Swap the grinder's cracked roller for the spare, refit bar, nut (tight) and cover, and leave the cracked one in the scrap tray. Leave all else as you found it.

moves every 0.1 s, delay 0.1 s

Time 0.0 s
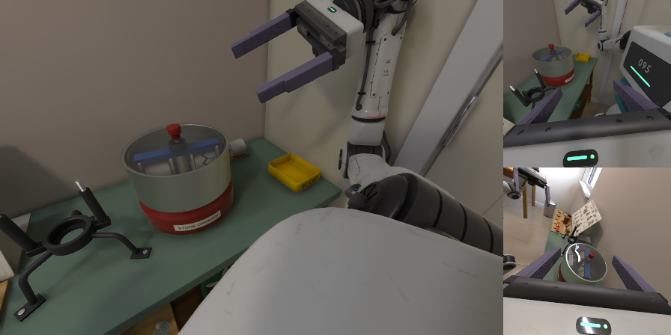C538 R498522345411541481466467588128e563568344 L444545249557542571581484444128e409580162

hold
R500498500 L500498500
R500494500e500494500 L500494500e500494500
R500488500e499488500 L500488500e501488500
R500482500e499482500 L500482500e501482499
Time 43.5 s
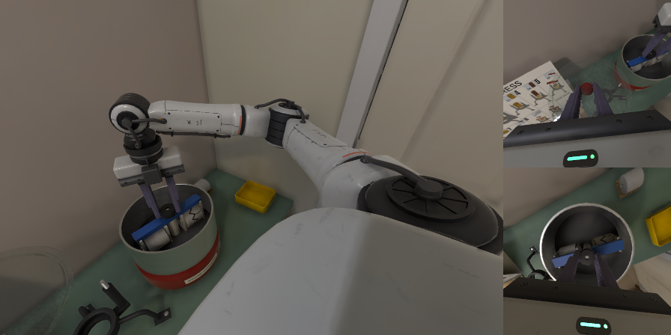C538 R447605339501600500587500549037e519550351 L409573270467580550583500556028e399555179

R500500500500448500500
R500500500500448500500
R500500500500448501500
R500500500500448501500
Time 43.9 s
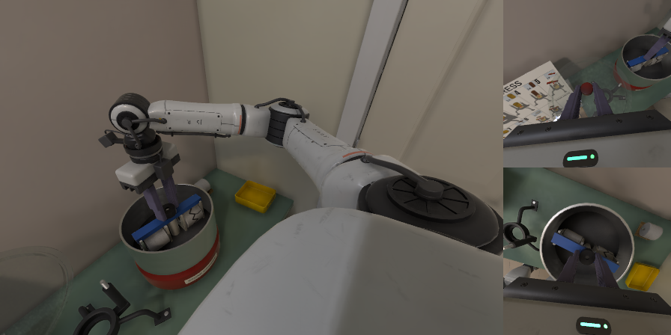C538 R447605339500600500527500596037e519549351 L409573270467580550583500556028e399555179

R500500500500448500500
R499500500500448500500
R499500500500448501500
R500500500500449501500
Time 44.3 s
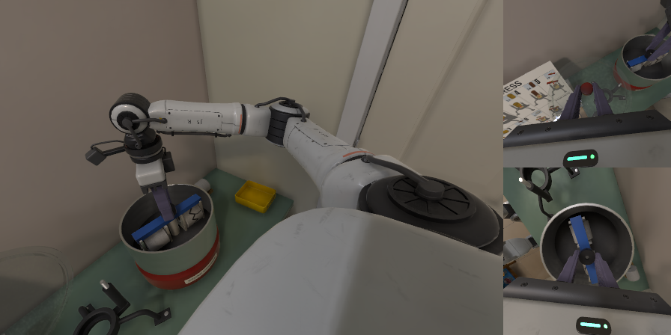C538 R446605339500600500451500587037e520549351 L409573270467580550583500556028e398555179

R500500500500449500500
R500500500500448500500
R500500500500448500500
R500500500500448500500e502494501
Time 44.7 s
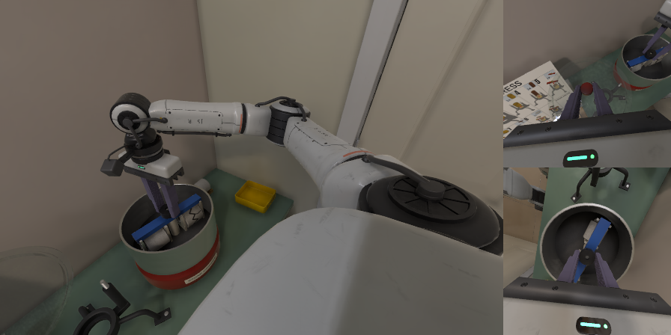C538 R446605339500600500404500528037e520549351 L409573270467580550583500556028e399555179

R500499499500448500500
R500499499500448500500
R500499499500448500500
R500499500500451500500
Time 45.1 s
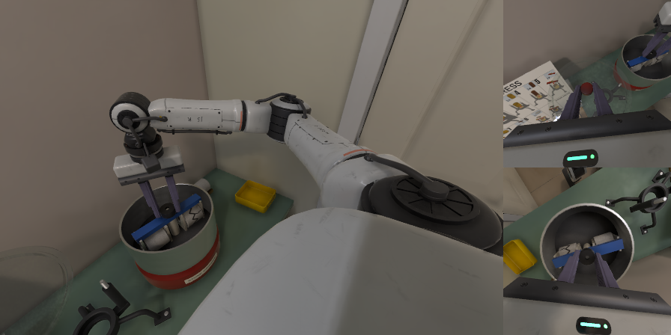C538 R447605338500600500412500452037e520547352 L409573270467580550583500556028e399555179

R500500500500458500500
R500499500500471500500
R500497500500487500500
hold
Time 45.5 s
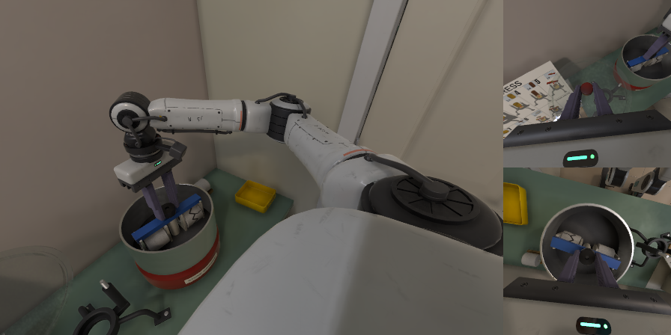C538 R447605338500600500456500410037e520547352 L409573270467580550583500556028e399555179

R500498500500500500500
hold
hold
hold
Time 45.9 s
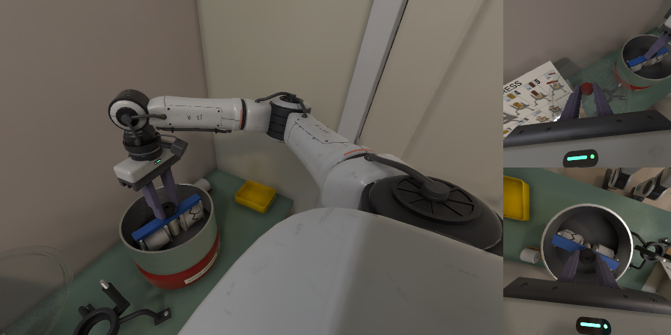C538 R446604338500600500458500409037e520546352 L409573270467580550583500556028e399555179

R500489500
R503478502
R517478510500505500500
R533485520500510500500
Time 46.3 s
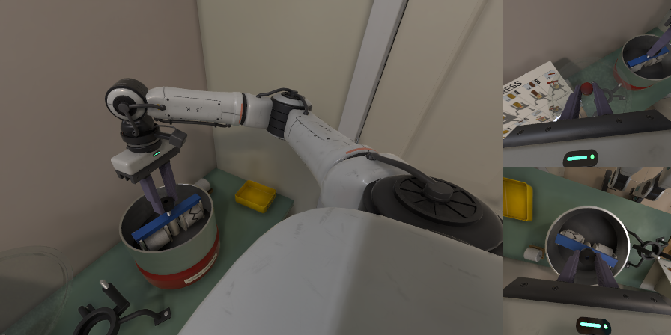C538 R448598339500600500457500410037e520544352 L409573270467580550583500556028e399555179

R543493527500514500500
R546498529500518500500
R547501529500521499500
R547502529499522499500
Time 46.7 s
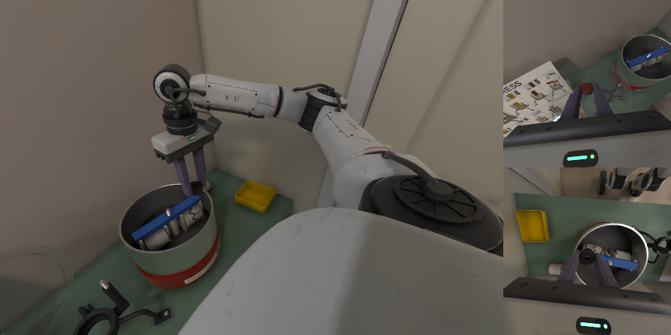C538 R466595351499600500437499422037e538543354 L409573270467580550583500556028e399555179

R547504529500524500500
R546508529500527500500
R541521525500530499500
R532534520500531499500
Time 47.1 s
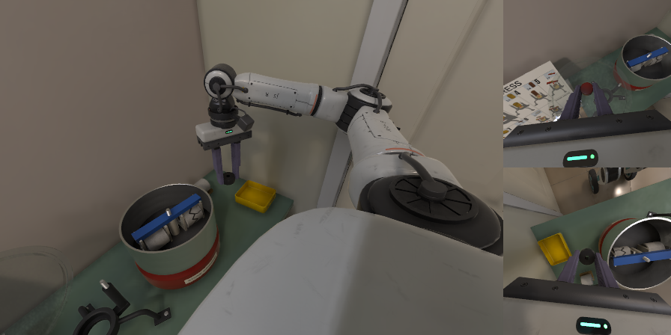C538 R486598364499600499412499452037e558542351 L409573270467580550583500556028e398555179

R520545513500528499500
R509552506500524500500
R503555502501519500500
R500554500501515500500
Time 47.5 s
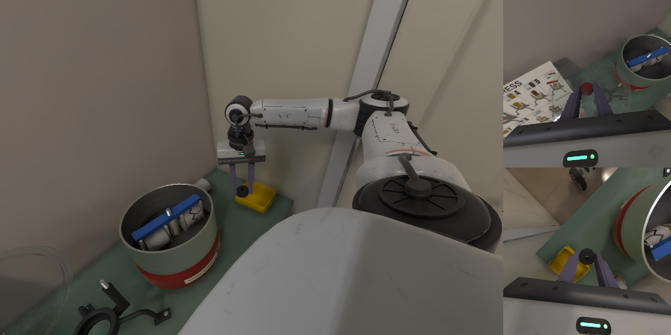C538 R494619368500600499400500491037e566544348 L409573270467580550583500556028e399555179

R499552500500509501500
R500548500500504501500e491507503
R500538500
R499528500
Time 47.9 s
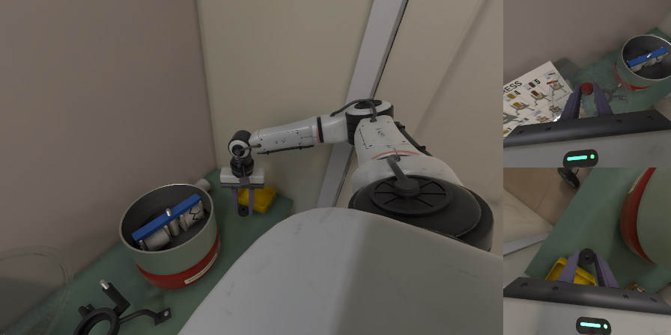C538 R494641368500600499400500503037e562548349 L409573270467580550583500556028e399555179

R500520499
R500513500
R500507500
R500502500
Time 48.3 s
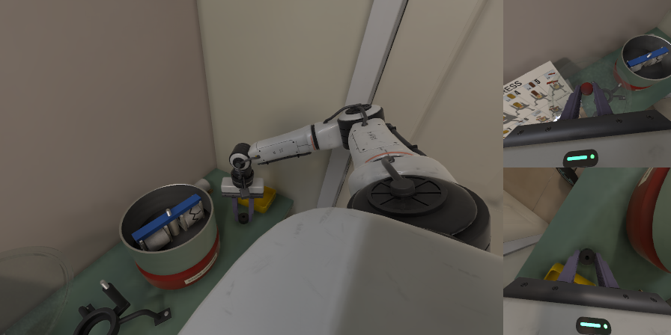C538 R494649368500600500400500502037e560550350 L409574270467580550583500556028e399555179

hold
hold
R500500500500500500521
hold
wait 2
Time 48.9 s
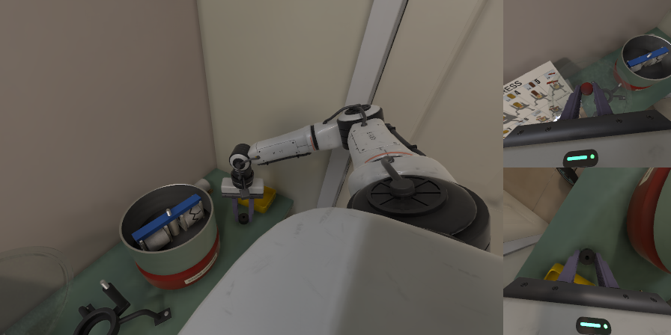C538 R494649368500600500400500502048e560550350 L409574270467580550583500556028e399555179

hold
hold
R500495500
R500485500
R500472500
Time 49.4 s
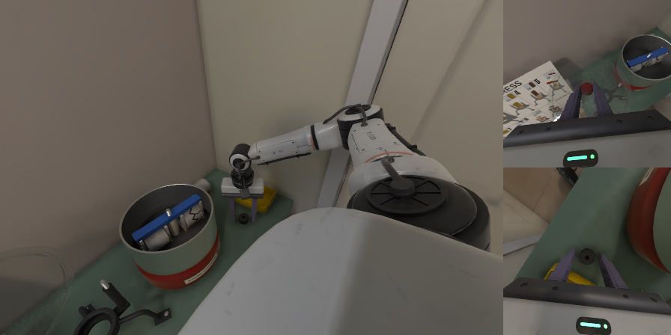C538 R494649368500600500400500502058e560550350 L409574270467580550583500556028e399555179

R500460500
R500453500499501501500
R500450499498503502500
R499449499496506503500
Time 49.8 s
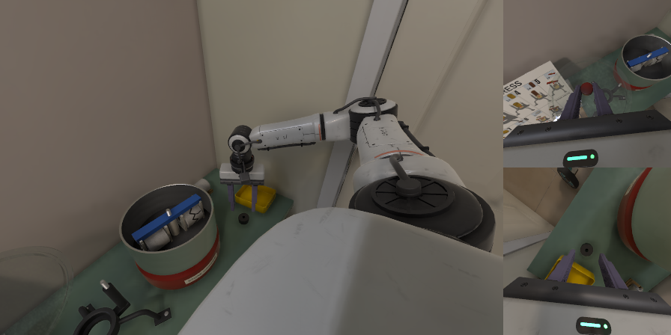C538 R494633368499600500400499503058e564546348 L409574270467580550583500556028e399555179

R499449498494509503500
R495451496493511504500
R489454492492512505500
R481461487490513505500
